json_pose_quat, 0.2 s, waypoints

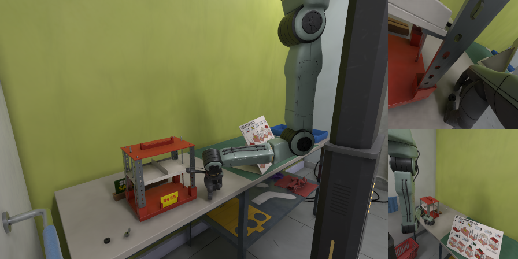R 358 152 1, -1 0 -100, 57 -82 0, 16, tips 22 32 128, 23 81 130, 8 52 90, -13 49 80. Base. Camera -204 792 528, 70 -67 -24, -70 -72 -2
{"arm": {"position": [0.358, 0.152, 0.001], "rotation": [0.000, 0.954, 0.298, -0.003], "gripper": 0.016, "thumb": [0.022, 0.032, 0.128], "index": [0.023, 0.081, 0.130], "middle": [0.008, 0.052, 0.090], "ring": [-0.013, 0.049, 0.080]}, "base": [0.000, 0.000, 0.000]}

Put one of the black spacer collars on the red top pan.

{"arm": {"position": [0.358, 0.152, -0.003], "rotation": [0.000, 0.954, 0.298, -0.002], "thumb": [0.022, 0.031, 0.128], "index": [0.023, 0.082, 0.130], "middle": [0.007, 0.052, 0.089]}}
